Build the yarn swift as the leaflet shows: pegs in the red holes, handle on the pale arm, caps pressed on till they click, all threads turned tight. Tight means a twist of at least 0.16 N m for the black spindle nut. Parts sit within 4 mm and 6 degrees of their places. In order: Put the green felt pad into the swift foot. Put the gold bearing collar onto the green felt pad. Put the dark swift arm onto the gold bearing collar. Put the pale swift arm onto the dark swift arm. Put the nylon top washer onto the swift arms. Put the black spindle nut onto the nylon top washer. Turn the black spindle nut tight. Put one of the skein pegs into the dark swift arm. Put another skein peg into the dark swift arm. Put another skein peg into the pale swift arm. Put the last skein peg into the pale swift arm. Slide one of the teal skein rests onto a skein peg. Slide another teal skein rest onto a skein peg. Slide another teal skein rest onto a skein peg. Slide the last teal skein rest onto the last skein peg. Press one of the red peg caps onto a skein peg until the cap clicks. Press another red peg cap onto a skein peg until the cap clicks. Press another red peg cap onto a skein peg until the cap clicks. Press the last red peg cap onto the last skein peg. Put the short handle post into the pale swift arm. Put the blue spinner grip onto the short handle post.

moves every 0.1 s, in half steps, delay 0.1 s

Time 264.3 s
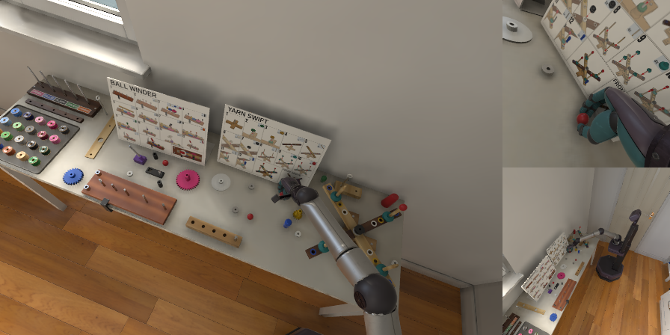C559 R560764369500600499482501598018t515530624i524563625m506564624r490542558l478541552e597683263

R502432497t501509498r500501499l500501499
R505404491502498501500
R511384481500496500500e526448476
R521376461500490500500
R534380439500486500500
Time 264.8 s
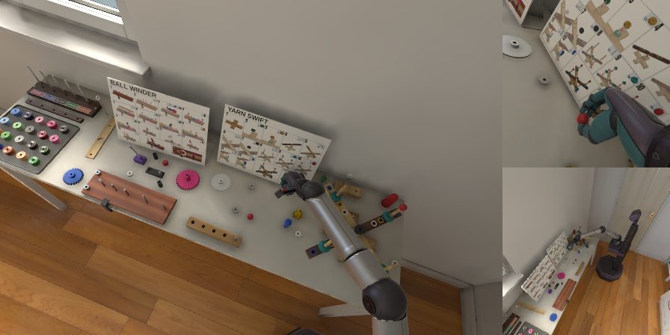C559 R561748367500600500481500598018t514531624i524563625m506564624r490542556l478542551e599676260

R547396416500480500500
R556410398500476500500
R562424388500472500500t502510497i498494498m500496499
R563432382500472500500t502512497i498493498m500495499
R564436380500472500500m500495498
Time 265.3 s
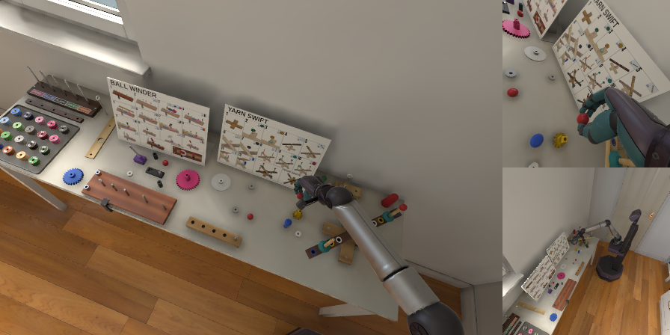C559 R571729350500600500467500594018t514531624i524564625m506564625r490543556l478542551e611657246

R564438380498472499500r499501499
R565438378498472499500
R566440381498472499500
R566442381497472501500
R562446388497472501500
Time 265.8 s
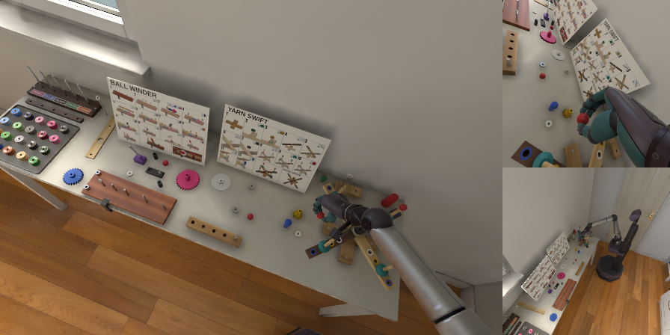C559 R583717327500600501450500586018t515531624i524564625m506563624r490543556l478542551e625643225

R551462405499476502500
R538480427500482500500
R524492456
R511498477
Rt501507498i499495498m500498499
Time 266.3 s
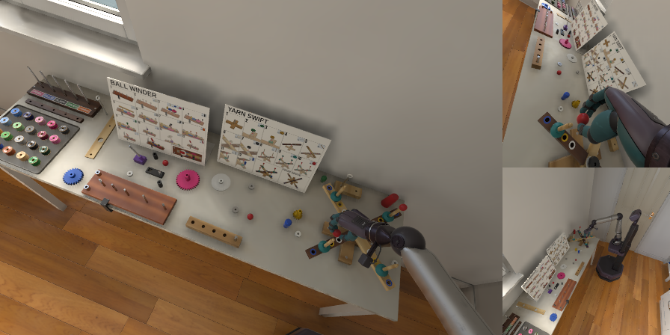C559 R592711311500600501439500579018t515531624i524564625m506563624r490543556l478542551e629637208

hold
R502498497
Rt501508498
R502500497t502510497i499494498m500497499
R501510491t502512497i499493499m500496499
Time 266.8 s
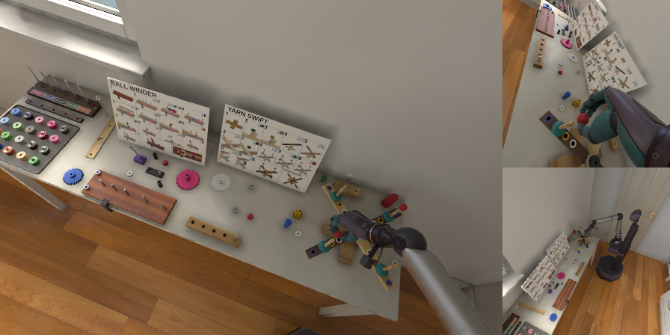C559 R592711311500600500438500579018t515530624i524564625m506563624r490543556l478542551e628637207

R499520486
R499526486t501512497i499492498
R499526490t501511497
R501524494t501510498i499493498
R500522496t501509498i499494498m500497499
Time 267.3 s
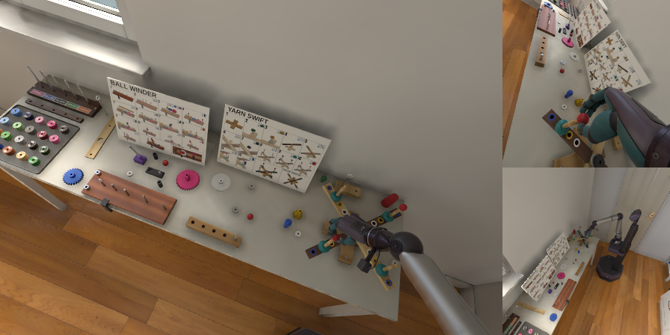C559 R592715309500600500439500579018t515531624i524563625m506563625r490543556l478542551e628637207

R500522496t501508498
R499524497t501510497
R498528496t502513496i499493498m499495498
R498532496t502517494i499491497m499493497
R496532495t503523492i498487496m499490496
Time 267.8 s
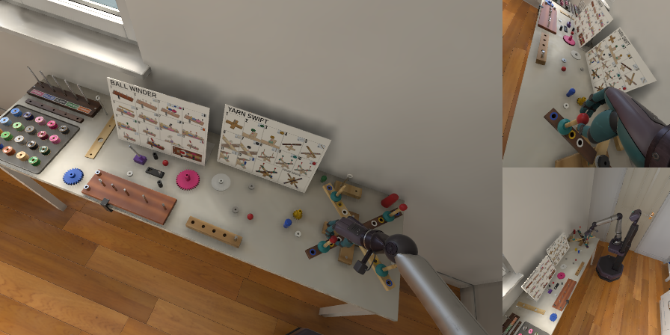C559 R591720309500600500439500579017t515531624i524564625m506563624r490543556l478542551e629637208

R496530495t503524491i498486495
R498528496t503527489i497485494m500488495
R500528496t504530487i497483494m500487495
R500524496t504533485i496481493m500485494
hold
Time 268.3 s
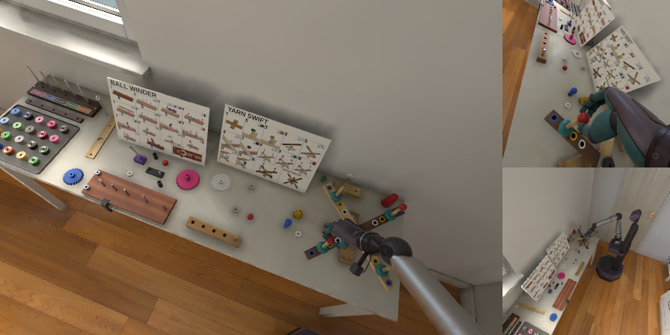C559 R590724309500600501439499579016t515532623i524563625m506563624r490543556l478542551e630638210

R502520497t504533484i497482493m500485493
hold
hold
R505508496
R506498497t503530487i496483494m499486494
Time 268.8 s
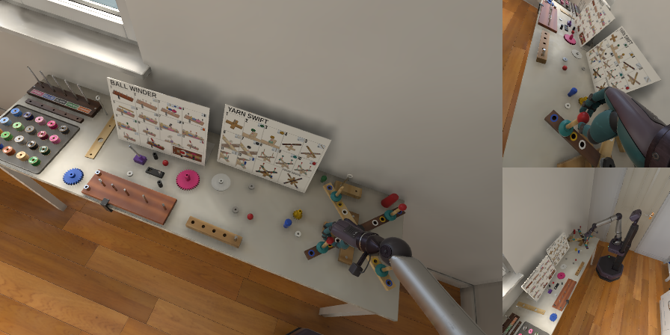C559 R590724309500600501439499579015t515533623i525564625m507563624r490543556l478542551e630638210

R508486498t503525490i496486496m499489496
R507476500t502522492i497488496m499490497
R507472500t502519494i498489497m500492498
R507468500t502516495i498490497m500493497
R505470499t501512496i498492498m500495498
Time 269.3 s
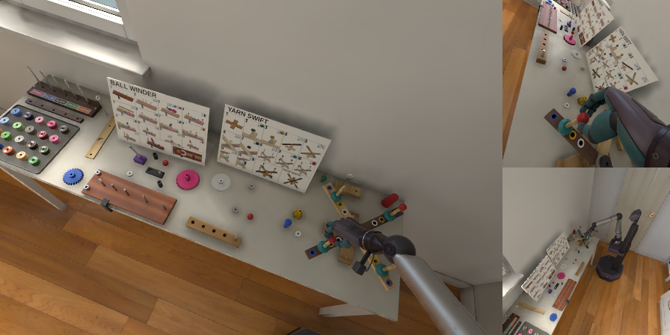C559 R591721309500600500438500579017t515532624i524564625m506564625r490543556l478542551e629637209

R503472499t501508498i499494499m500497499
R501480498i499495499
Rt501509497i499494498
hold
hold
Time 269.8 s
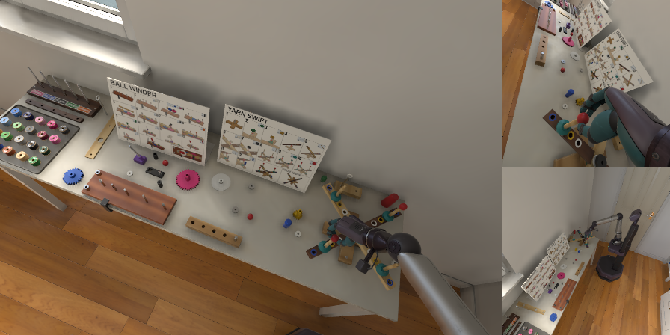C559 R592717309500600500439500579018t515531624i524564626m506564625r490543556l478542551e629637207

Rt501511497m500496498
Rt501512497i499493498m500495498
Rt501513496m500494498
hold
R502504497
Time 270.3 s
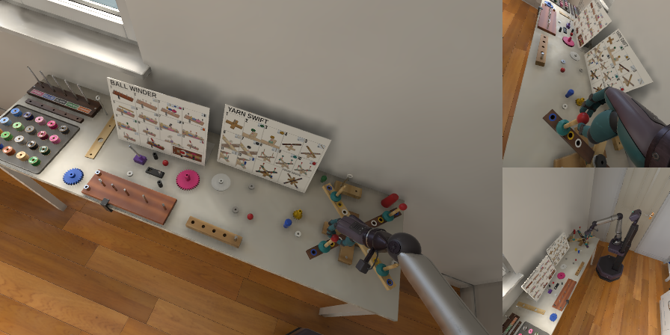C559 R592717309500600500439500579017t515532624i525564625m506564625r490543556l478542551e629637207

R504510498
R504514498
R505514496t500510497i499495498m500496498
R502510497t500503499i500498499m500499499
R502506497t500499500i500501500m500501500
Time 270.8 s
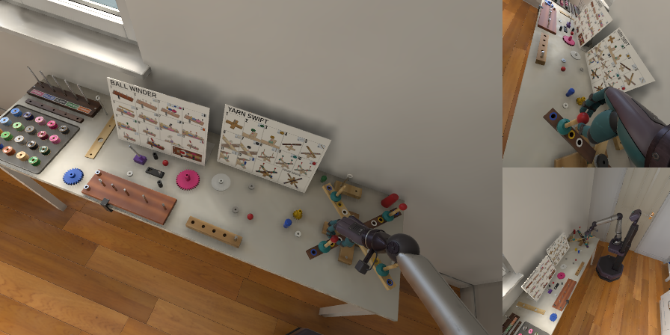C559 R592719309500600500438500579017t515532624i525564625m506564625r490543556l478542551e629637208

Rt500497500i500503500m500503500
Rt500495500i500505500m500505500
hold
Ri500503500r500499502l500499501
Rt500497500i499501500r501496504l501497503
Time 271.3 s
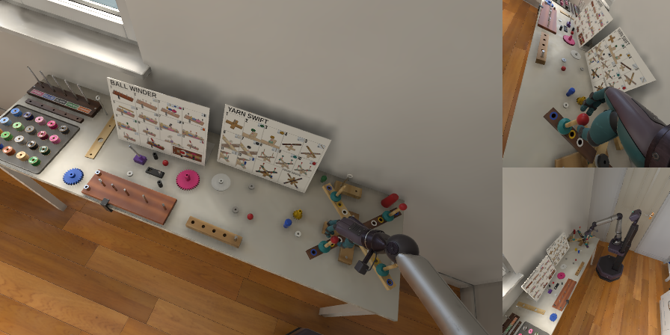C559 R592720309500600500439500579028t515526624i525569625m506569625r490543556l478542551e629637208

Rr500499505l500499504
Rt500498501m500501501r500499503l501499503
Rr500501505l501499506
hold
hold
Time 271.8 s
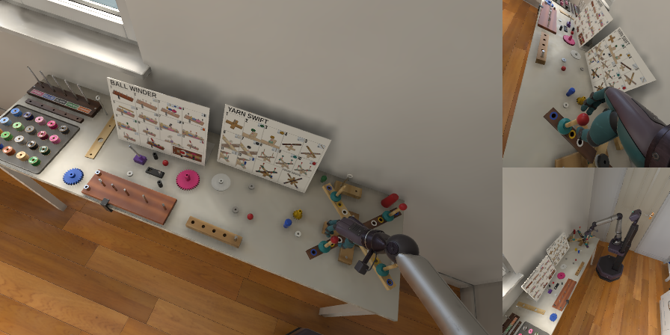C559 R592720309500600500439500579032t515524624i524570625m506570625r490541562l479539557e629637208

Rr500500502
hold
R501494498r500499501
R501478498r500499501
R498458499m500499500
R488432505
R471422511500504500500
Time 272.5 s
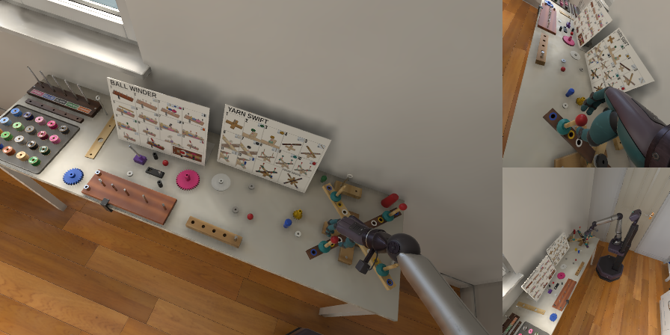C559 R592717309500600500439500579032t515524625i524570625m506570626r490540566l479539559e629637207

R440450527500508500500
R410494542499512502500
R392536553499514502500
R383556556500514500500
R383566556502516501500
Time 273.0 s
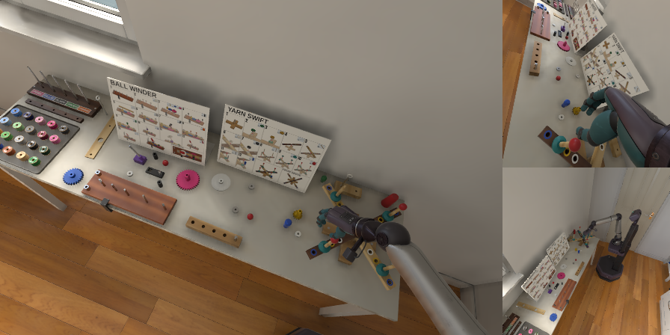C559 R580711315500600499443500582031t515524625i524570625m506570626r490540566l479539559e626638213

R381568555503516499500
R382570554503516499500
R382570554503514499500
R381570555502514501500
R383572556502516501500
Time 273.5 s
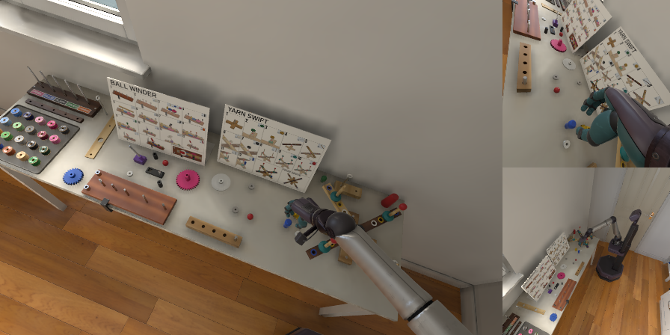C559 R557724327500600499452501588031t515524625i524570625m506570626r490540566l479539559e615646231

R383572556502516501500
R385576553503516499500
R394582549503514499500
R407590543503512499500
R436586530502508501500
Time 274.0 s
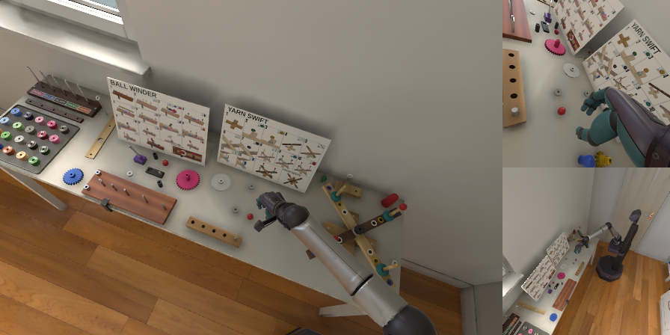C559 R534739338500600499461501592031t515524625i524570625m506570626r490540566l479539559e595659245

R463576515
R487550506
hold
R500508500
hold
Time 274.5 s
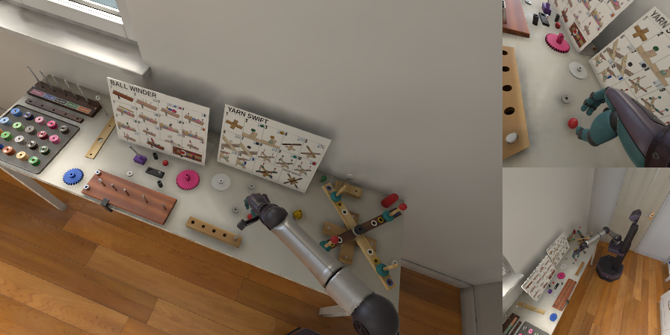C559 R525752343500600500464500593031t515524625i524570625m506570626r490540566l479539559e586669250

hold
hold
R501510498
R501522498
R501536498
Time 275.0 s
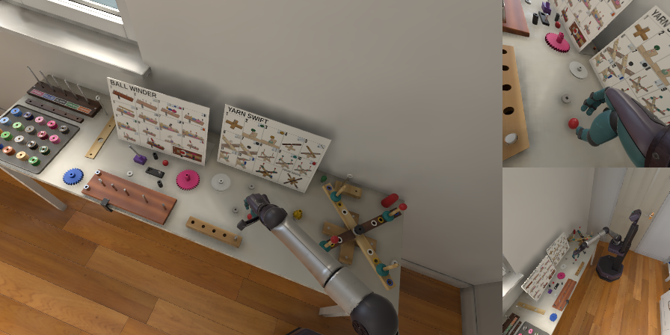C559 R525754343500600500464500593031t515524625i524570625m506570626r490540566l479539559e586669250

R501542498
R502538497
R502532497
hold
R501510498
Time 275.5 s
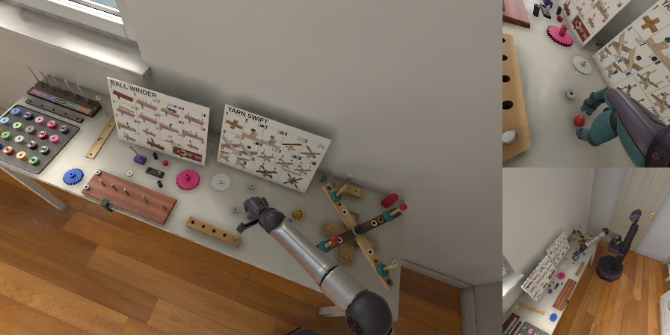C559 R525761343500600500464500593031t515524625i524570625m506570626r490540566l479539559e585672252

hold
R501504498
R501506498
R502510497t500506500i500496501m500495500
R502508497
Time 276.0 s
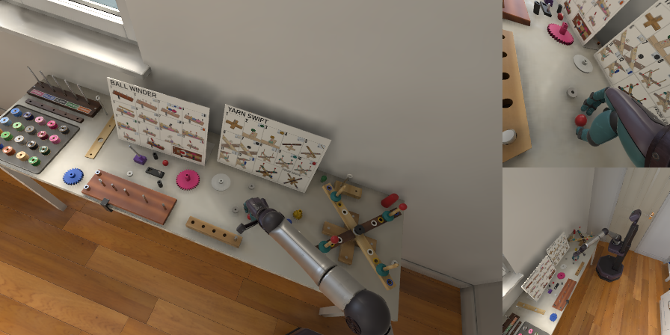C559 R525763343500600500464500593031t515524625i524570625m506569626r490540566l479539559e584673252

Rt500506500i500495500m500494500
Rt500502499m500498499
R501500498t501507498i499495499m500497499r500500499l500501499
Rt501511497i499494498m500496498r500500497l500500497
Rl501500497
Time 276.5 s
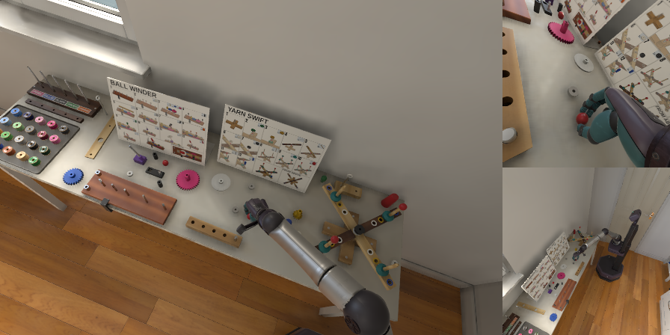C559 R525764343500600500464500593019t515530624i524565626m506564625r490540565l479539559e584673252

Rm500496499r500500497l501500497
Rr500500497l501501497
hold
Ri499494499r500500497l500500498
Rt501510497r500500497l500500498
Rt501511497m500496498l500500498
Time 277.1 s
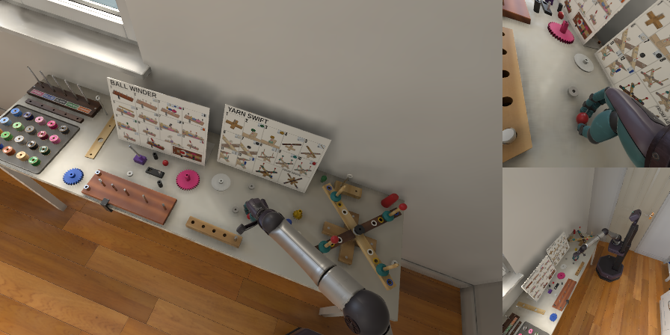C559 R525764343500600500464500593018t515531624i524565625m506563625r490540560l479540554e584673253

R499496497r500501498l500501498
R499488497
R499476497
R501456498r499501499l500501499
R505434499
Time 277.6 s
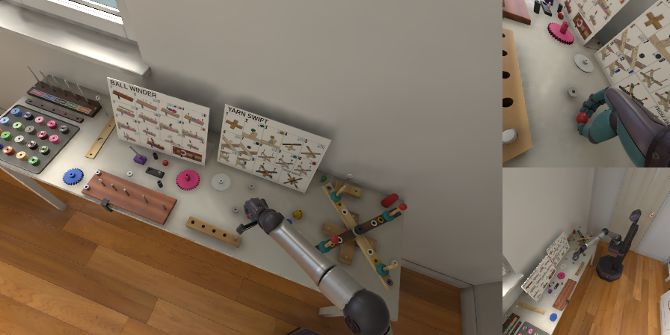C559 R525763343500600500464500593018t515531624i524565626m506563625r491541558l479540552e584673252

R515408502i499493498
R532390505r500501499
R561388511500502500500
R588396517t502511497r500502499
R609412520
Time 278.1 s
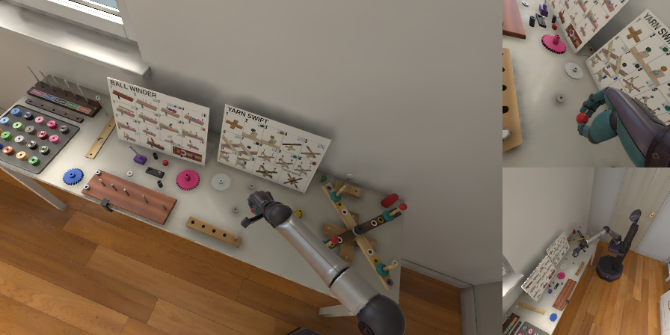C559 R529746344500600500465500594018t515531624i524565625m506563625r490542556l478541551e589666249

R622424526
R627432524500502500500
R631434526
R629436525500502500500
R631438526
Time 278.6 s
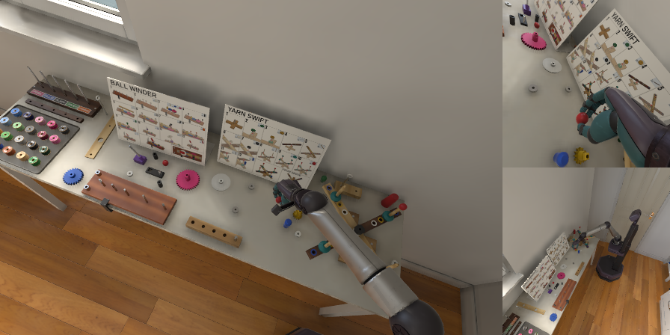C559 R552731349500600500466500594018t515531624i524565626m506563625r490543556l478541551e604658247

R631438526500502500500
R631438526
R631436526500502500500
R631436526500502500500
R631438526
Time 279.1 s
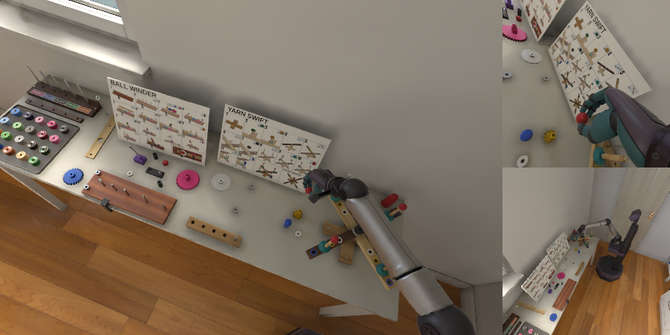C559 R578719354500600500467500594018t515531624i524565626m506563625r490543556l478541551e618656246

R631440526500502500500
R631448526
R625460525500502500500
R597490517
R564516510500502500500
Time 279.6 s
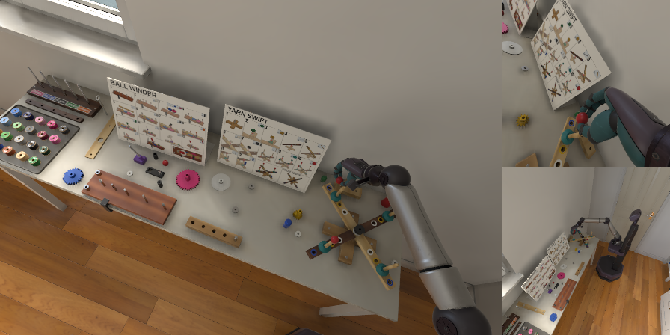C559 R604708360500600500468500595018t515531624i524565626m506563625r490543556l478541551e628658247

R533524503
hold
hold
hold
hold
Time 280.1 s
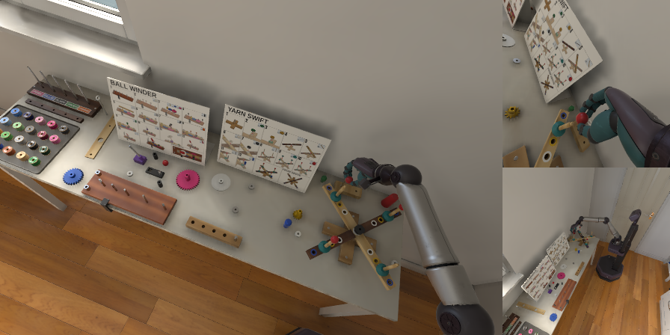C559 R612711362500600500469500595018t515531624i524565626m506563625r490543556l478541551e631660248

R501510491
R499520486
R499528486
R501528491
R500526496
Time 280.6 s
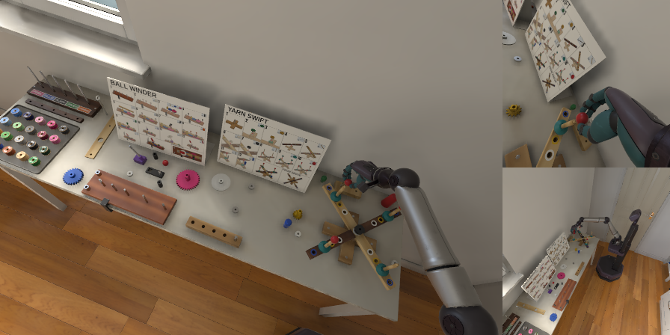C559 R612714360500600500469500595018t515531624i524565626m506563625r490543556l478541551e632658247

R500522496
R500520496
R502516497t501509497i499495498m500497499
R501510498t500503500i500498500m500499500
Rt500499500i500501500m500501500
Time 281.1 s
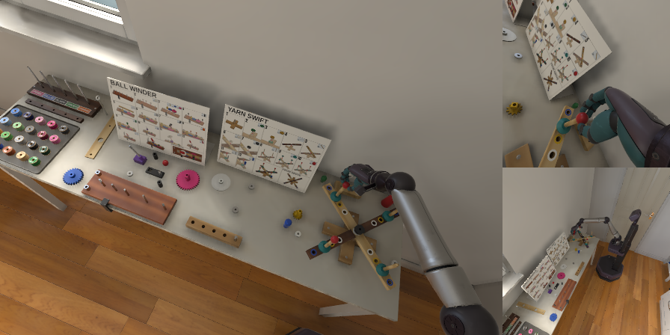C559 R612719360500600500469500595018t515531624i524565625m506563625r490543556l478541551e632659247

Rt500497500i500503500m500503500
Rt500496500i500505500m500505500
Rm500504500
Rt500497500i500502500r500499502l500499501
Rm500501500r500500504l500498505
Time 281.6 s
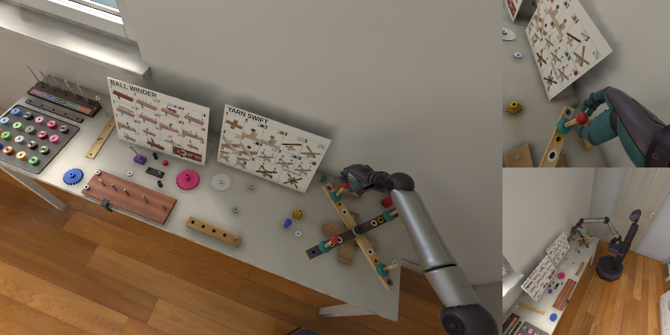C559 R612719360500600500469500595027t515527624i524570626m506568625r490543556l478541551e632659247

Rt500498500m500501500r500499504l500499504
R499498497r500497504l500499503
R498498496t500505500i500494500m500496500r500497507l501499505
Rt501505500
R498498496i499494500r500500504
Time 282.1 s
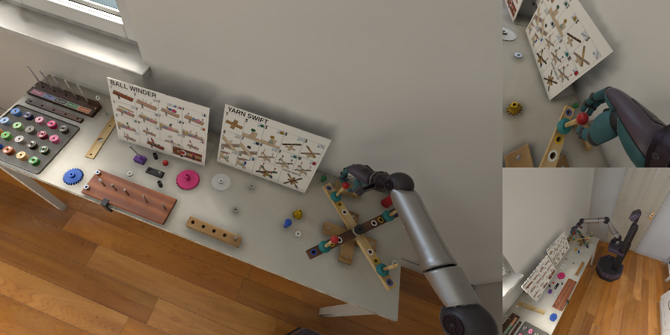C559 R611719360500600500469500595025t515527624i524567626m506567625r490540564l478539557e632659247

Rt500501500i499499500m499500500
Rt501506499i499497499m500498500r500501499l500501499
Rt501512497i499494498m500496498r500500497l501500498
Rt501514496i499493498m500495498l501500497
Rt501512496r500500497l501500497
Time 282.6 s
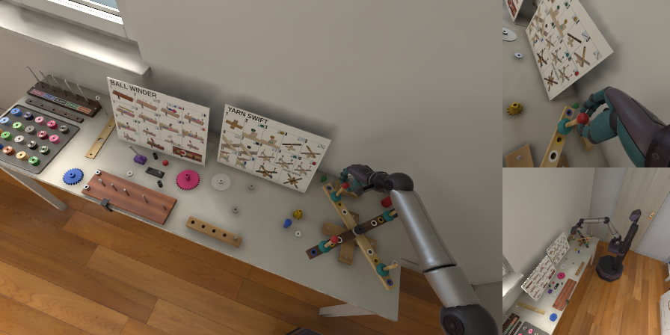C559 R611719360500600500469500595019t515530624i524565625m506564625r490540564l479539558e632659247

Rt501513496i499491497m500494498r500500497
Rt501508498i499493498m500496499r500500497l500500498
Rr500500497l500500498
Ri499494499r500500497l500500498
Rm500497499l500501498
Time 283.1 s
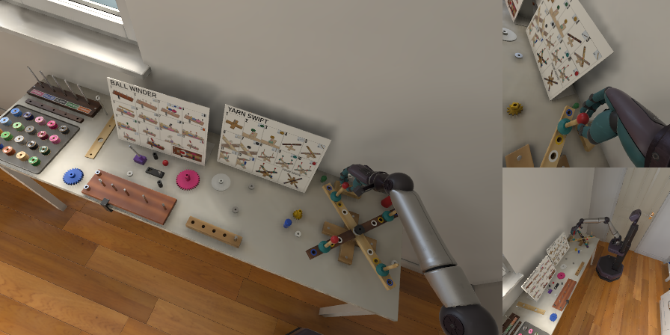C559 R611719360500600500469500595019t514530624i524564625m506563625r490540560l479539554e632659247

R502500497t501510498r500501497l500501498
R501508498m500496499
R500520500t502513496i499492497m500495498l500501499e508510507
R499526502t503521493i498488496m500491497r499502500
R498528503t503525490i498486495m499489495r499502500l500501499
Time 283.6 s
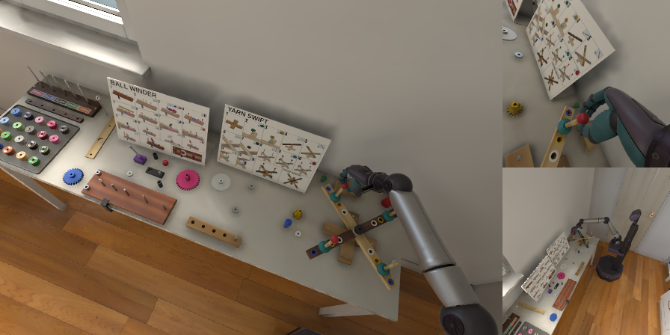C559 R611721360500600500469500595018t515530624i524564626m506563625r490541557l478540552e632659247

R498524503t503525490i498485495m499488495r500502499
R499526502t504528488i498483494m499487494r500501499
Rt504531487i497481493m500486494l500501500
Rt505534485i496479492m500485493
Rt505533485
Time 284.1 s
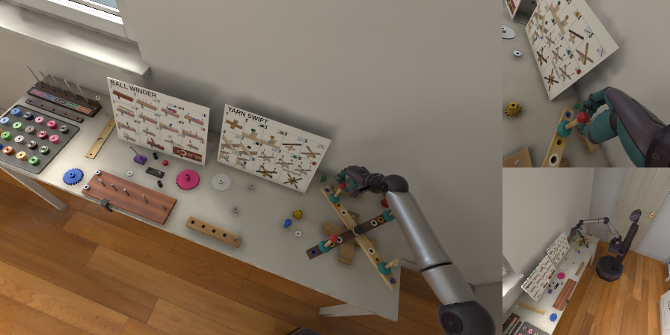C559 R610724361500600501469499595015t514532623i525564625m506562624r490543556l478542551e633660249

hold
hold
R504502493t504527489i497483494m500489495
R505488491t503521493i497486496m500491497
R506474490t503518494i497488496m500493497
R506466490t502515496i497489497m500494498
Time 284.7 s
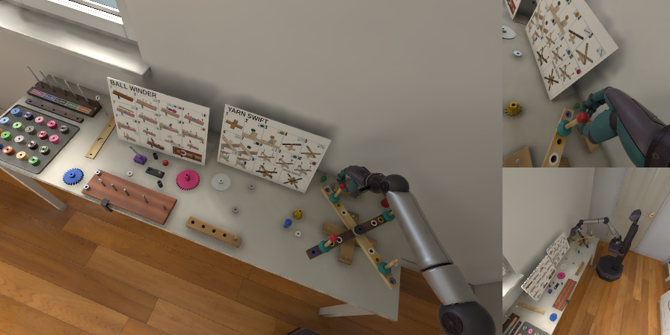C559 R611723361500600500469500595016t515532624i525564626m506562624r490543556l478542551e633660248

R505462491t502512496i498490497m500495498
R503464495t502509498i498492498m500497499
R500474496t502507498i498494498m500499499
Ri498493498m500499500
hold
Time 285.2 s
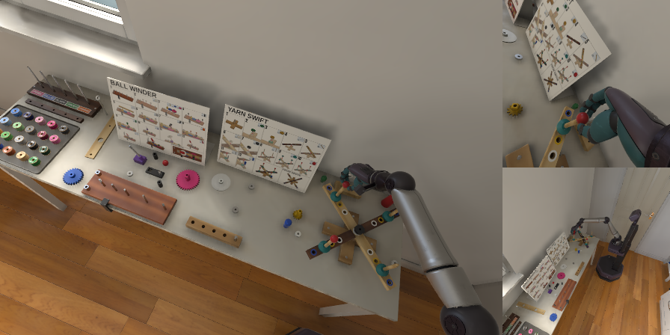C559 R611717360500600500469500595018t515531624i524565626m506562624r490543556l478542551e633659247

R502496497t501509498i499492498m500498500
Rt501510497m500497499
hold
R502500497i498492498
R502508497
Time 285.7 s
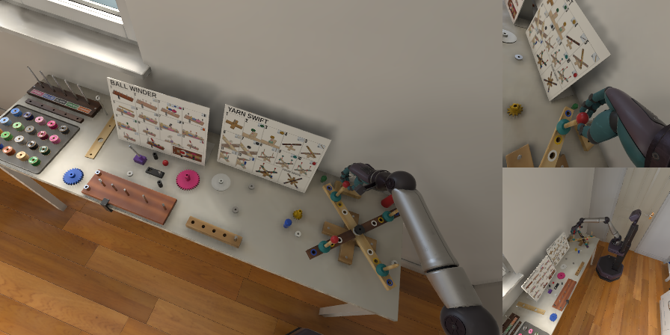C559 R611717360500600500469500595018t515531624i525564626m506562625r490543556l478542551e632659247

R502518497t501507498i498494498m500498499
R501518498t500502500i500498500m500499500
Rt500499500i501501500m500501500
Rt500497500i501503500m500504500
Rt500495500i500505500m500506500
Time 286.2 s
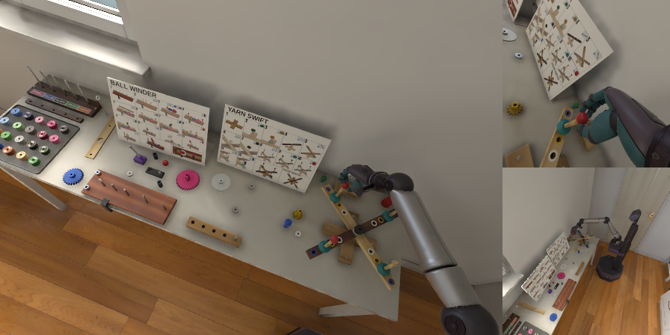C559 R611719360500600500469500595020t515529624i525565626m506563625r490543556l478542551e633659247

Rt500494500i499506499m500507500r500499502l501498502
Rt500496500i499504499r500498506l500499503
Ri499501499r500499505l500499504
Ri499500500r500499503l500499503
Rr500500502l501498504
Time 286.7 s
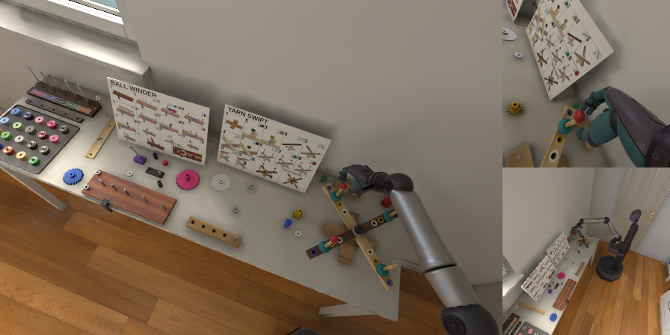C559 R611720360500600500469500595032t515524624i524571625m506570625r490541561l478541554e633659247

Rr500500502
Rr500500502l501499504
Rr500500502l500500502
Rr500500502
hold
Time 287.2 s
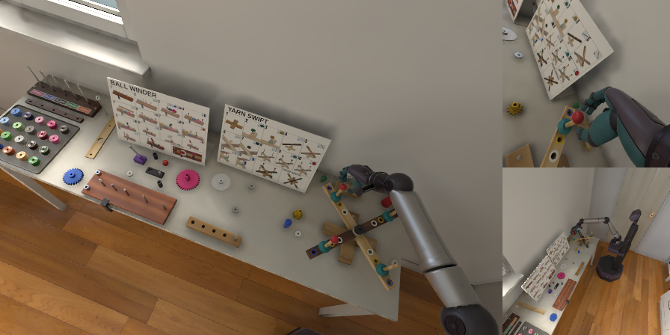C559 R611720360500600500469500595032t515523624i523571625m506571625r490541564l479539559e633659247

Rr500499501
Rt500494500i500505500m500506500r500499501
hold
hold
hold
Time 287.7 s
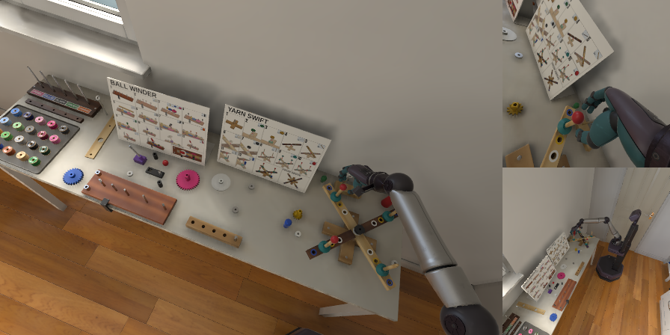C559 R611720360500600500469500595042t514519624i523575625m506576625r490540566l478539559e633659247

hold
R500498496502498497500
R499496495505496491500
R494496494508492482500
R492494493513488475500
R489494491516486470500
R490494489517486468500
